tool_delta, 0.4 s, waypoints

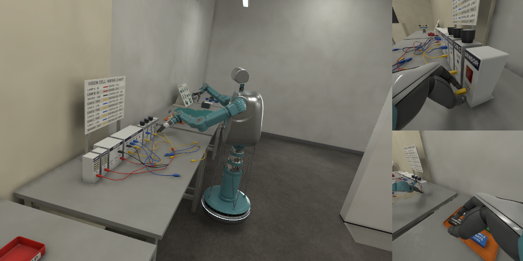R 65 462 2408, 8 75 -66, -99 0 -13, 11, tips 15 28 124, 15 66 125, 6 43 74. L -220 648 1836, -63 76 15, 24 0 97, 8, tips 14 -31 124, 16 -63 125, 7 -44 67. Base. Camera 694, 5 31 95, 99 -14 0

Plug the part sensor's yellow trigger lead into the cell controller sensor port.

R500500500500500500501t500501500i500500500m500500500 L485501490501502499502t500500501i500500500m500500505 B500500500
